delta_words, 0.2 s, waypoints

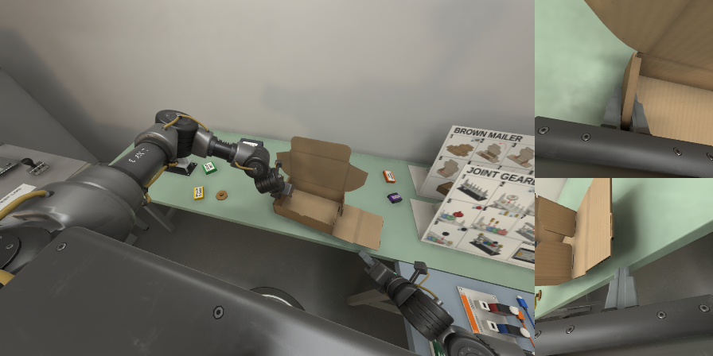R 331 642 177, -16 59 79, 79 56 -26, 0. L 81 637 440, 37 84 39, 86 -17 -48, 9. Base. Camera 664, 0 78 63, 100 0 0

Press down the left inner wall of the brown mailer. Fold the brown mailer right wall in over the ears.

R right 11 away 20 tipnear 1 tipleft 1 open 1 L right 1 down 10 tipaway 2 tipright 1 close 9 B500500500
